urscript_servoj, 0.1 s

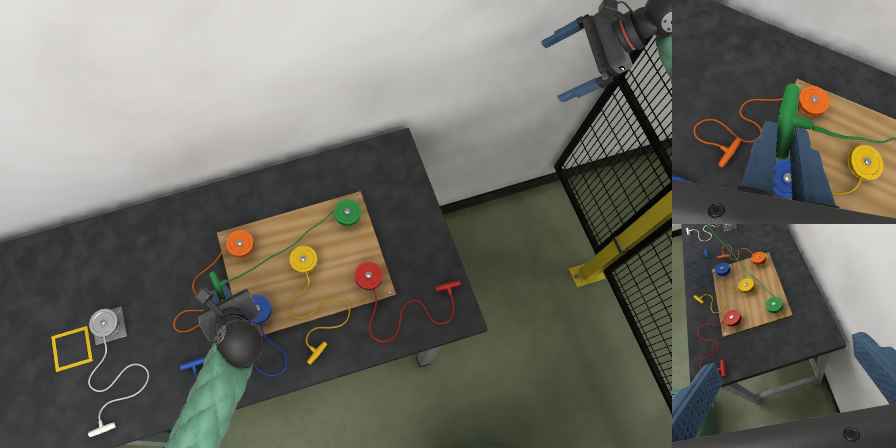R joints 73 36 -34 84 -80 94 -39, 894 -226 523, 14 74 -66, 99 -13 6, 110. L joints 69 84 -71 123 -132 62 60, 733 529 269, 70 15 -69, 20 -98 0, 13. Torso joints 747. Camera 337 347 1541, 35 -7 -93, -29 -96 -3
servoj([1.2757, 0.6367, -0.5895, 1.4608, -1.4035, 1.6399, -0.6798]) # right
rq_move(0) # right
servoj([1.2033, 1.4645, -1.2362, 2.1387, -2.3005, 1.0810, 1.0459]) # left
rq_move(225) # left
set_torso([0.747])

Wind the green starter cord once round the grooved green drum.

servoj([1.1959, 1.4878, -1.2202, 2.2559, -2.2889, 1.1384, 1.0894]) # left
rq_move(255) # left
